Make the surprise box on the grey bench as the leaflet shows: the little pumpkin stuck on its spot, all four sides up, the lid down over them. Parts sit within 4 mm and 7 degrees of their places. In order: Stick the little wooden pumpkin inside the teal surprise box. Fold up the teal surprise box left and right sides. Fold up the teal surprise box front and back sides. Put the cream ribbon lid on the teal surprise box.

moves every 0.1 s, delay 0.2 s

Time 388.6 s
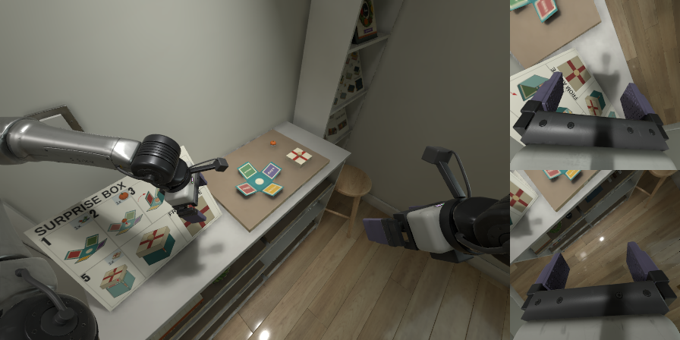C544 R564584302485583553597501526094e599586212 L465608333523596518511516402094e374549319 E547545

hold
B501500502
B503500506
B507500512
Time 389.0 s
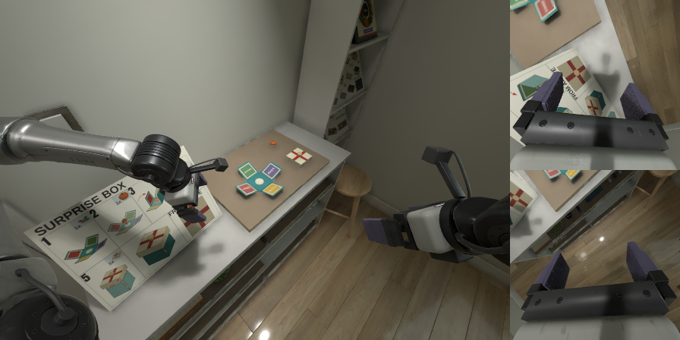C544 R564584302485583553597501526094e599586212 L465608333523596518511516402094e374549319 E547545

B511500518
B515500524
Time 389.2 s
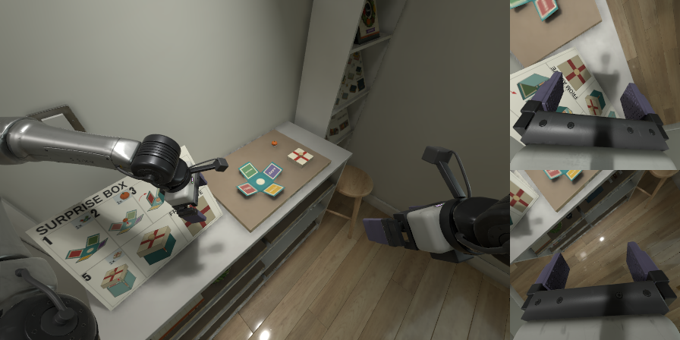C544 R564584302485583553597501526094e599586212 L465608333523596518511516402094e374549319 E547545

B519500530
B523499536
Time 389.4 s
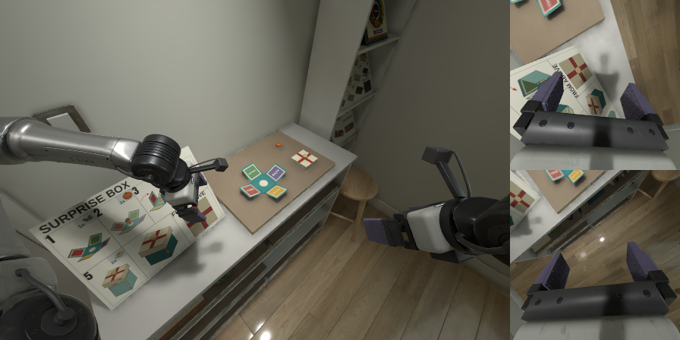C544 R564584302485583553597501526094e599586210 L465608333523596518511516402094e374549319 E547545

B527498541
B532497546
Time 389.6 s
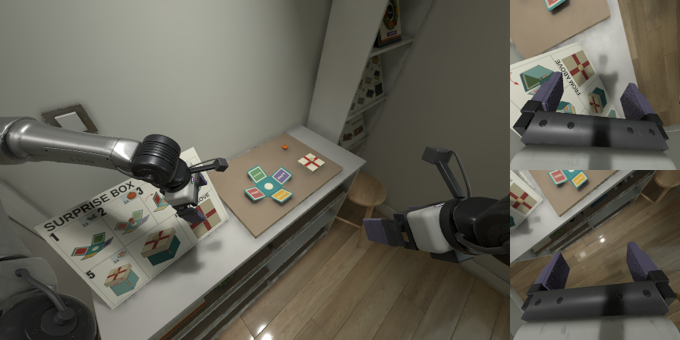C544 R564584302484583553597501526094e599586212 L465608333523596518511516402094e374549319 E547545

B536496551
B540494556
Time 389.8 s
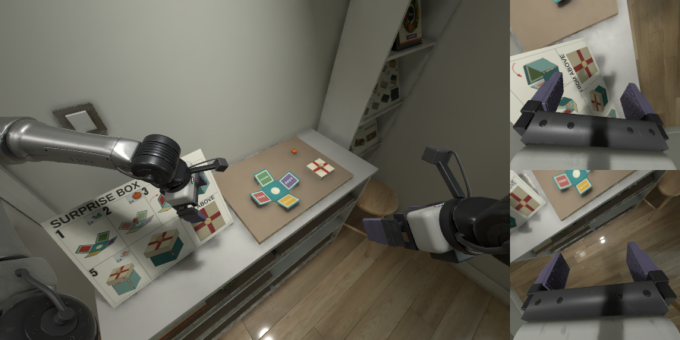C544 R564584302485583553597501526094e598586209 L465608333523596518511516402094e375549319 E547545

B544491560
B548488565
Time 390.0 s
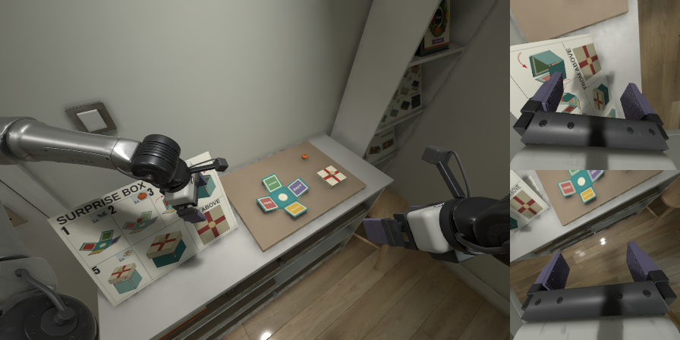C544 R564584302485583553597501526094e599586212 L465608333523596518511516402094e374549319 E547545

B552485569
B555481572
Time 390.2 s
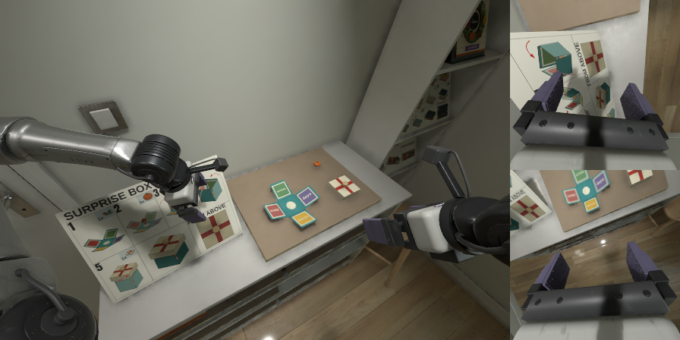C544 R564584302485583553597501526094e597586208 L465608333523596518511516402094e374549320 E547545

B558476575
B560472577
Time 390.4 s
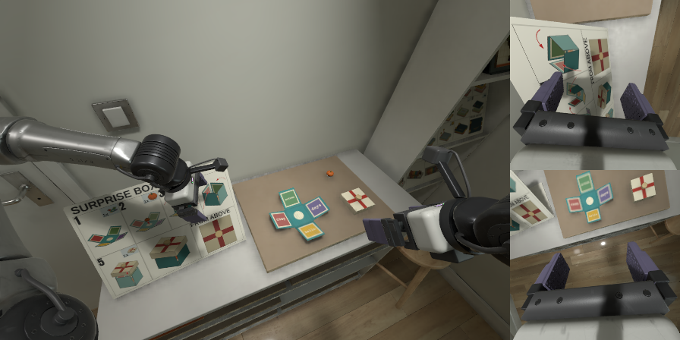C544 R564584302484583553597501526094e599586212 L465608333523596518511516402094e374549318 E547545

B561467580
B560462581
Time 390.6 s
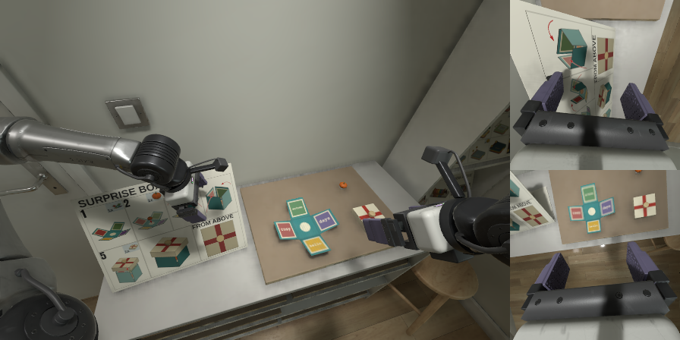C544 R564584302485583553597501526094e599586212 L465608333523596518511516402094e374549319 E547545

B560457583
B559453584
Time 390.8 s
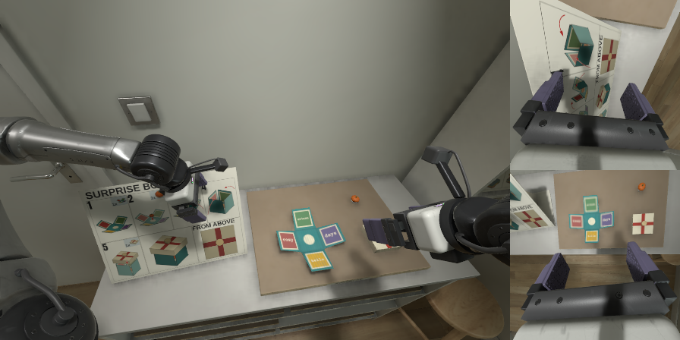C544 R564584302484583553597501526094e599586212 L465608333523596518511516402094e374549318 E547545

B556449584
B552446584
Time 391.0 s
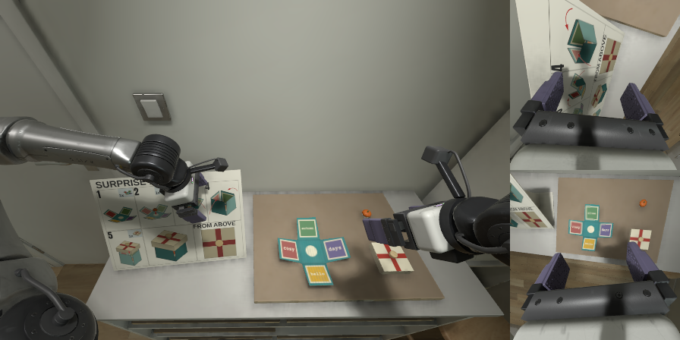C544 R564584302485583553597501526094e599586212 L465608333523596518511516402094e374549319 E547545

B549443584
B544441583
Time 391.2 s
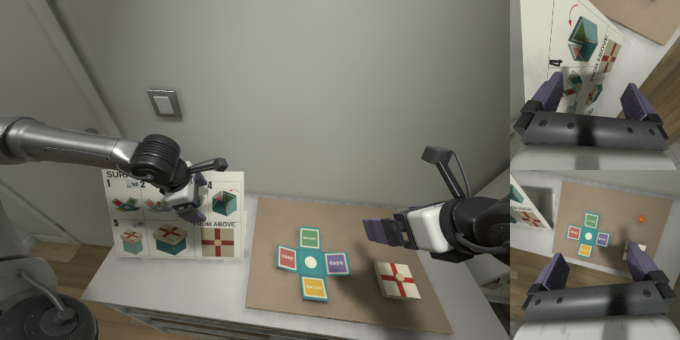C544 R564584302484583553597502526094e595586209 L465608333523596518511516402094e374549322 E547545

B539440582
B535440580
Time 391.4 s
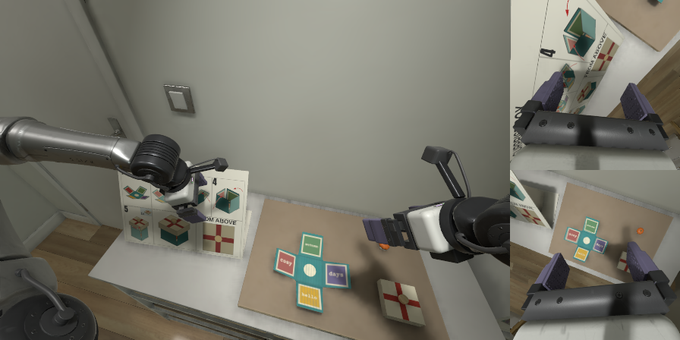C544 R564584302485583553597501526094e599586212 L465608333523596518511516402094e374549318 E547545

B529441578
B524442575
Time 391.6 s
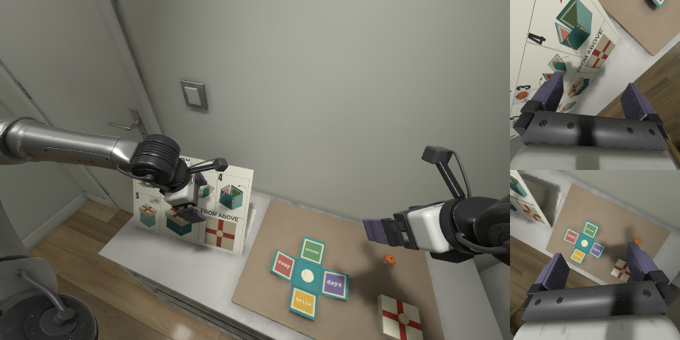C544 R564584302484583553597501526094e596586210 L465608333523596518511516402094e374549323 E547545

B520445572
B515448569
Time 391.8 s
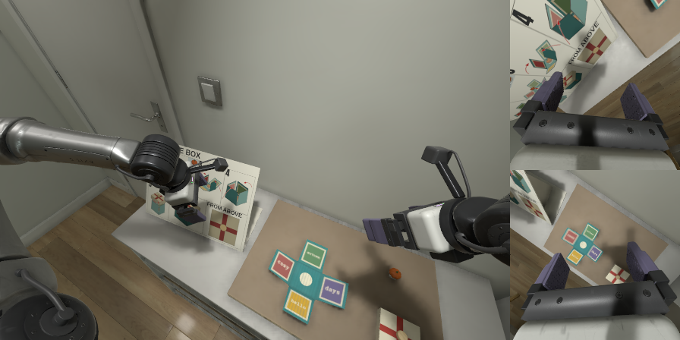C544 R564584302485583553597501526094e599586212 L465608333523596518511516402094e374549319 E547545

B511452565
B508455562
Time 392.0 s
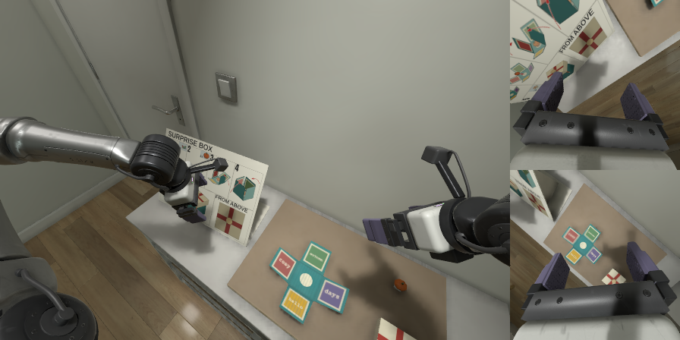C544 R564584302485583553597501526094e597586211 L465608333523596518511516402094e374549322 E547545

B505459557
B503464552
